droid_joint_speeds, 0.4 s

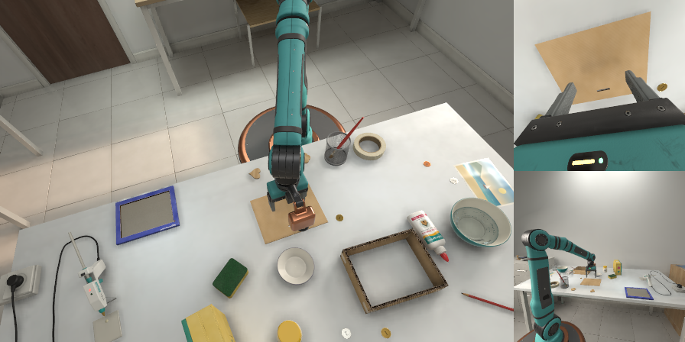R joints 9 -5 120 0 65 -24, 565 -84 65, -1 0 -100, -25 97 0, 90. Base. Camera 998 -122 890, -56 -5 -82, 5 99 -10

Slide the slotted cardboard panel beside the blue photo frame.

[0.01, 0.04, 0.08, 0.00, -0.12, -0.01, 0.18, 0.000, 0.000, 0.000]
